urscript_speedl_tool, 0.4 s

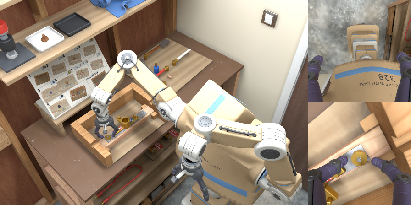R -300 1365 1029, 0 100 0, -99 0 -15, 41, tips 0 -29 146, 0 29 146. L 80 1051 569, 0 100 0, -71 0 71, 126, tips 0 75 146, 0 -74 147. Base. Camera 1446, -3 74 68, 100 4 0

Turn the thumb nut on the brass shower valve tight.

speedl(in_tool([-0.001, 0.001, 0.024, 0.01, 0.00, 0.05]), a=5) # right
rq_move(172) # right
set_thumb([0.000, 0.000, 0.000]) # right
set_index([0.000, 0.000, 0.000]) # right
speedl(in_tool([0.000, 0.000, 0.000, 0.00, 0.00, 0.00]), a=5) # left
rq_move(0) # left
set_thumb([0.000, 0.000, 0.000]) # left
set_index([0.000, 0.000, 0.000]) # left
set_base([0.000, 0.000, 0.000])
